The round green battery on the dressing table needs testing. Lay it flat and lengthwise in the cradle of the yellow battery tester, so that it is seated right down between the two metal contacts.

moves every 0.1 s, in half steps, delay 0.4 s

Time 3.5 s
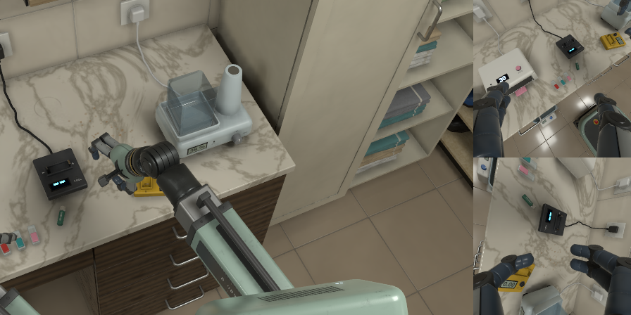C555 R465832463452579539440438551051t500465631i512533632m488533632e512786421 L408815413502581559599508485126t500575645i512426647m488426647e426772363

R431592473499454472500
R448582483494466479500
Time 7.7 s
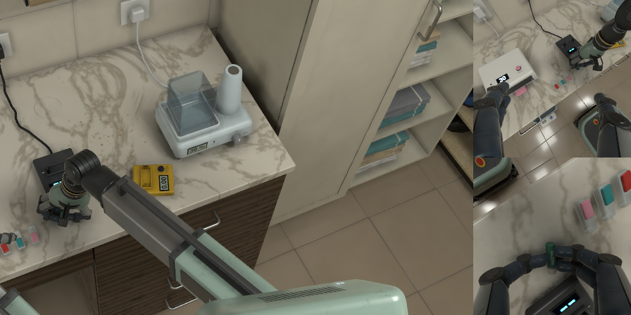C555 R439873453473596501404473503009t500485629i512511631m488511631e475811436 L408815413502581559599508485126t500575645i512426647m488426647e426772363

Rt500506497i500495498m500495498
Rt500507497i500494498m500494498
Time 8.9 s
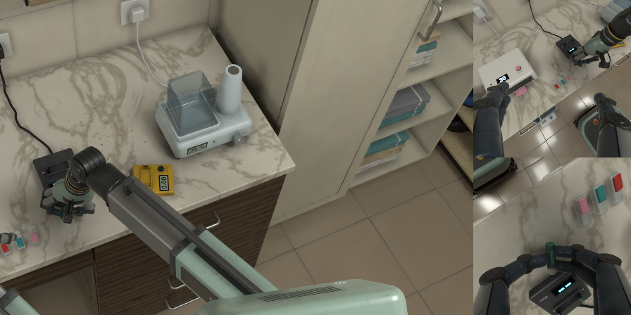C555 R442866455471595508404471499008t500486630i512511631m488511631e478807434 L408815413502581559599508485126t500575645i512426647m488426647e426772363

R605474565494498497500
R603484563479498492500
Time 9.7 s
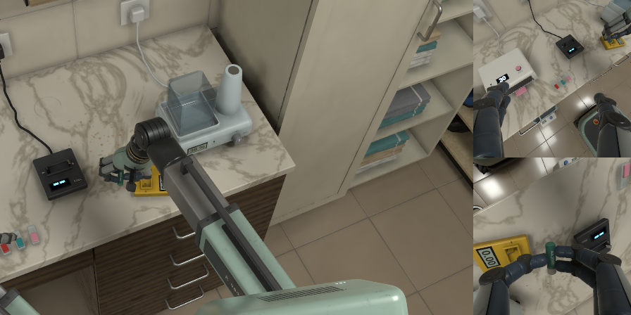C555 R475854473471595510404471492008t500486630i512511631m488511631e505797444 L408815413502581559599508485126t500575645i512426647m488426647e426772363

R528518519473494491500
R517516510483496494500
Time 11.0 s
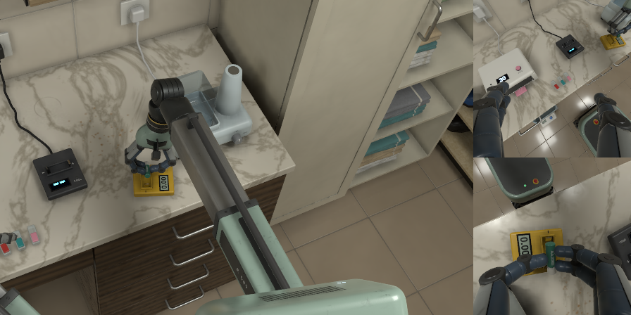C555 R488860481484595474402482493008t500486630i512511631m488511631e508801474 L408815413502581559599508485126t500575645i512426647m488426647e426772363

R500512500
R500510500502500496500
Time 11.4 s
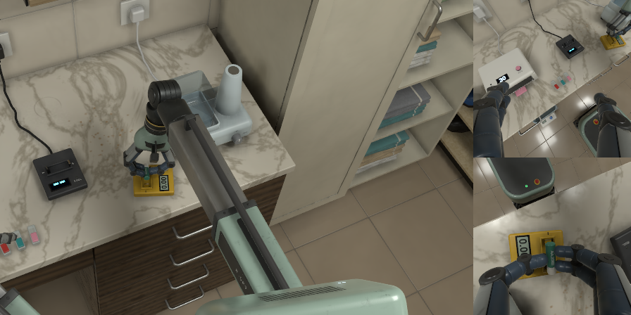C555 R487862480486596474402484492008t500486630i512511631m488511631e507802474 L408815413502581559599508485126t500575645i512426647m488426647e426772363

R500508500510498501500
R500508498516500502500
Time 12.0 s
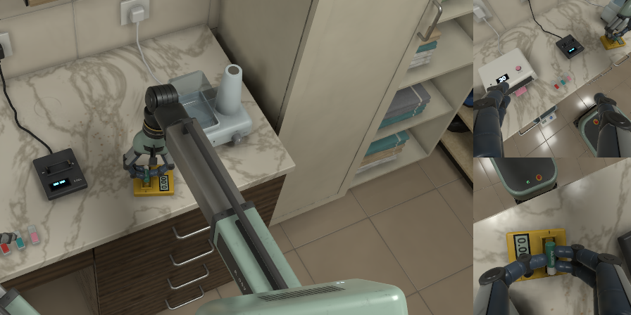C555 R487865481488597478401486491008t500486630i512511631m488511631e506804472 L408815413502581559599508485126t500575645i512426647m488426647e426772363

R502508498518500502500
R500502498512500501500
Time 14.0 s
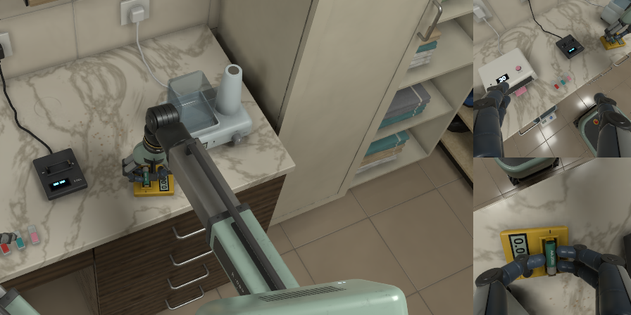C555 R487867481486599498402486488019t500480630i512516631m488516631e508805460 L408815413502581559599508485126t500575645i512426647m488426647e426772363

R526496503
R520500502
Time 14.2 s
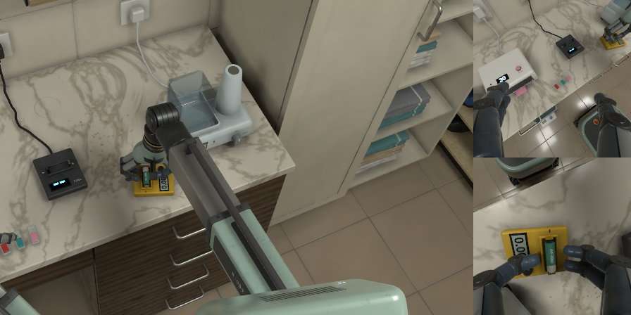C555 R487866481486599498402486488034t500473630i512524631m488524631e508804460 L408815413502581559599508485126t500575645i512426647m488426647e426772363

R512504503
R508508501
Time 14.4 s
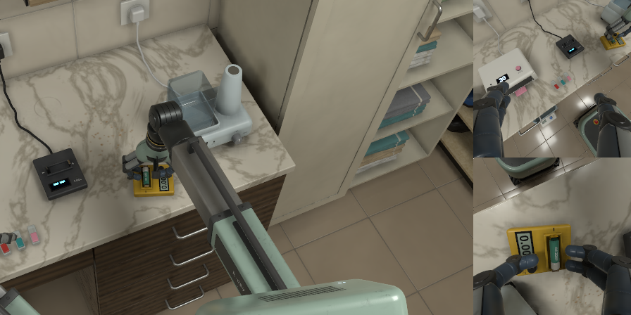C555 R490865481486599498402486488036t500472630i512526631m488526631e510803460 L408815413502581559599508485126t500575645i512426647m488426647e426772363

R504512502
R502514500
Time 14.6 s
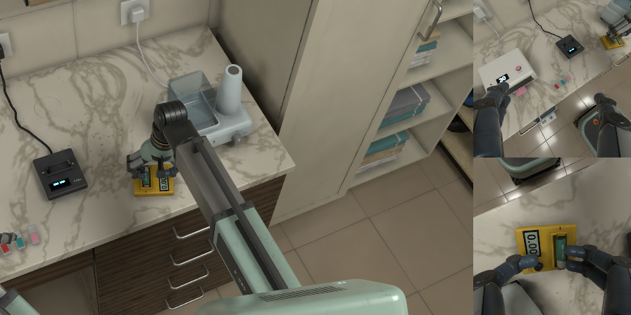C555 R492865482486599498402486488036t500472630i512526631m488526631e512803460 L408815413502581559599508485126t500575645i512426647m488426647e426772363

hold
hold
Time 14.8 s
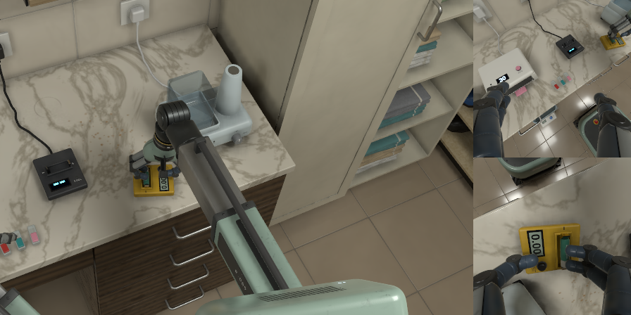C555 R493865482486599498402486488036t500472630i512526631m488526631e513803460 L408815413502581559599508485126t500575645i512426647m488426647e426772363

R500506500
hold
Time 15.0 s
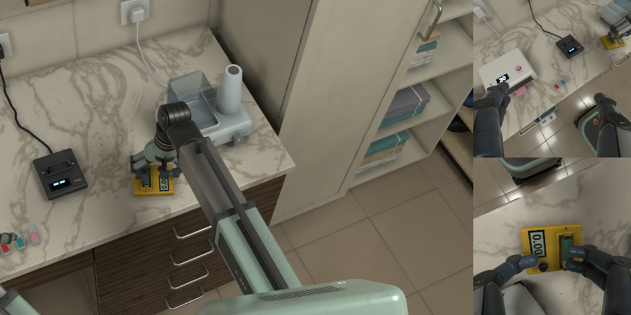C555 R494866482486599498402486488036t500472630i512526631m488526631e513804461 L408815413502581559599508485126t500575645i512426647m488426647e426772363

Ri500502501m500502501
hold
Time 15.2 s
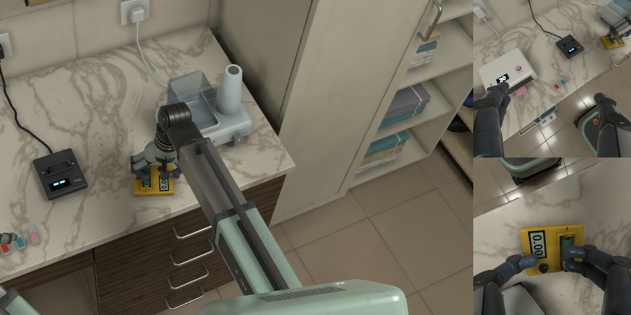C555 R494867482486599498402485488036t500472630i512525630m488525630e514804461 L408815412502581559599508485126t500575645i512426647m488426647e426772363

R500498500i500502502m500502502
R500484500502500498500i500502502
R502460496508500499500m500502502
R505432487517498504500m500501501
R510416479527498507500i500499500m500499500
R513414474537498510500i500499499m500499499
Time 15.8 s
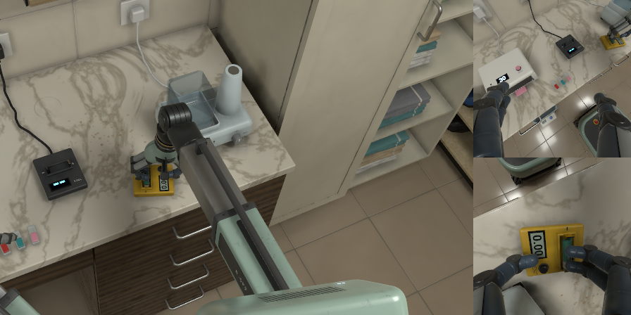C555 R494867482485599498402485488036t500472630i512526630m488526630e514804461 L408815413502581559599508485126t500575645i512426647m488426647e426772363

R517420470543498511500
R517426470547498511500
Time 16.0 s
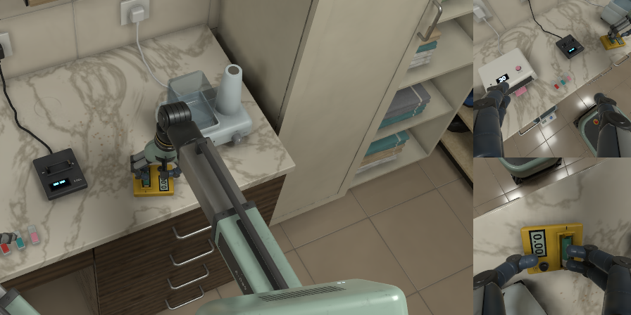C555 R494865482486599500402486488037t500472630i512527631m488527631e514803460 L408815413502581559599508485126t500575645i512426647m488426647e426772363

R517432470545498509500
R513436474539498508500
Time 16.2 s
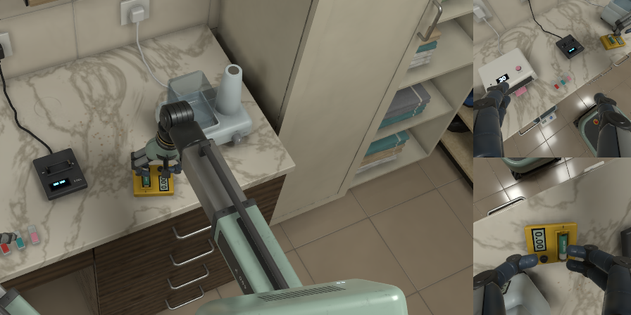C555 R494858480484599506402485486038t500472630i512527631m488527632e515797454 L408815413502581559599508485126t500575645i512426647m488426647e426772363

R510446481529498505500
R505458489519498504500
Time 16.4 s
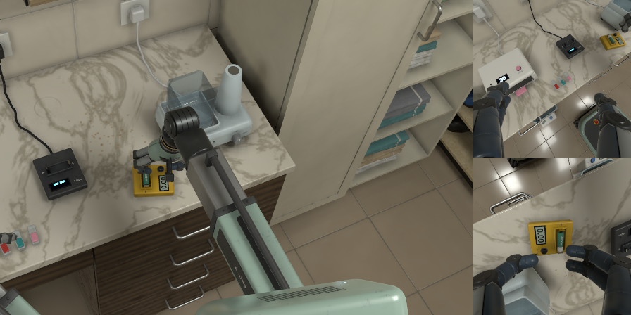C555 R496851478481597518403484484037t500472630i512526631m488526631e519793445 L408815413502581559599508485126t500575645i512426647m488426647e426772363

R504472496
hold
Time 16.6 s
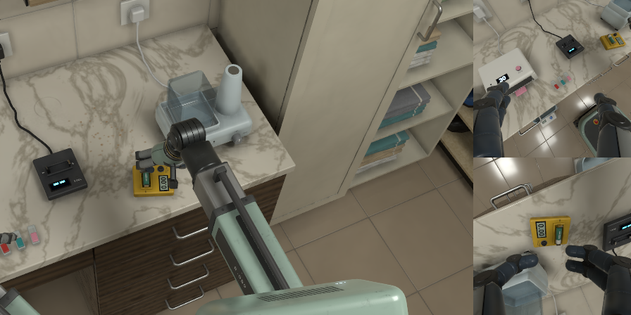C555 R497845476478593531403483481037t500472630i512526630m488526631e522790435 L408815413502581559599508485126t500575645i512426647m488426647e426772363

hold
R500498500
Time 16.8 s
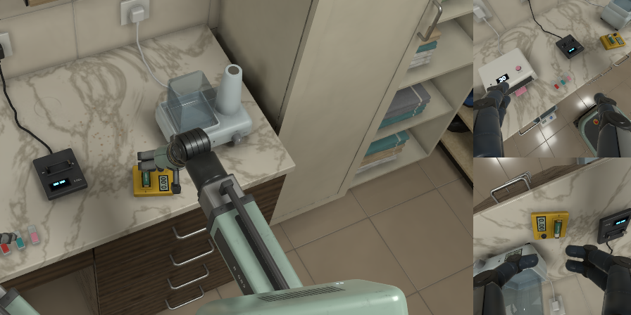C555 R498839474476588541404484479037t500472630i512526630m488526631e525787427 L408815413502581559599508485126t500575645i512426647m488426647e426772363

hold
hold
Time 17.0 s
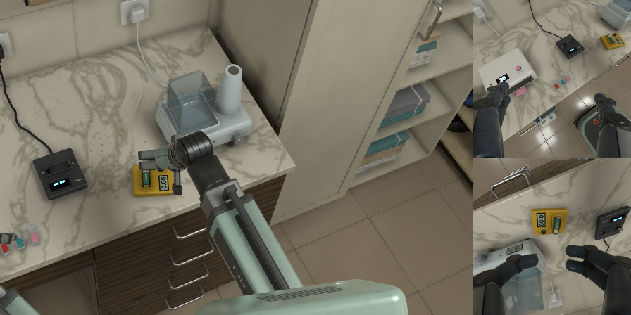C555 R498837474476587543404484478037t500472630i512526630m488526631e525787426 L408815413502581559599508485126t500575645i512426647m488426647e426772363

hold
hold
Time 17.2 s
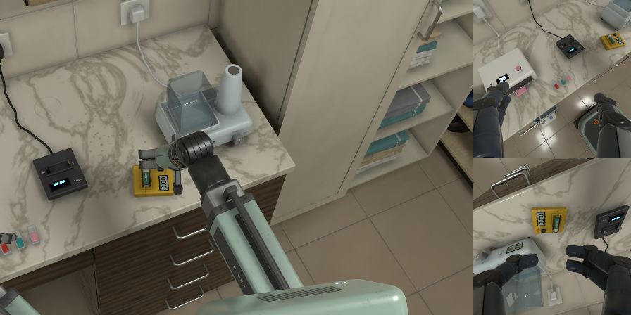C555 R498836474475587543404484478037t500472630i512526630m488526631e525786426 L408815413502581559599508485126t500575645i512426647m488426647e426772363

hold
hold
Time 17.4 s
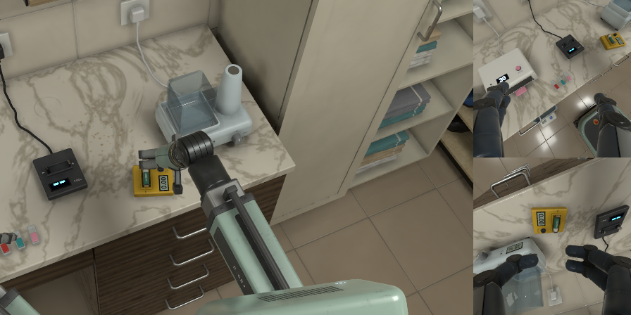C555 R498836474475587543404484478037t500472630i512526630m488526631e525786426 L408815413502581559599508485126t500575645i512426647m488426647e426772363

hold
hold
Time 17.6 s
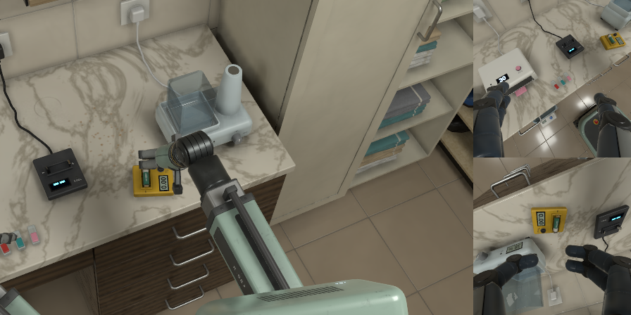C555 R498836474475587543404484478037t500472630i512526630m488526631e525786426 L408815413502581559599508485126t500575645i512426647m488426647e426772363

hold
hold
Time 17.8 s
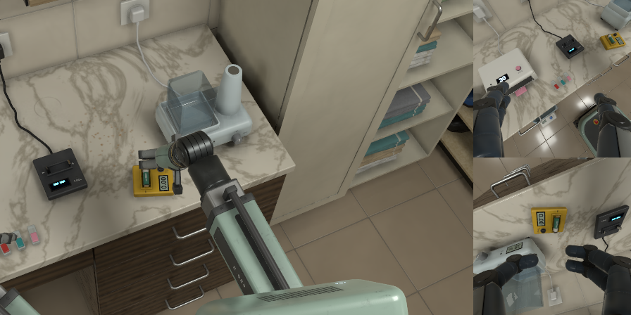C555 R498836474475587543404484478037t500472630i512526630m488526631e525786426 L408815413502581559599508485126t500575645i512426647m488426647e426772363

done
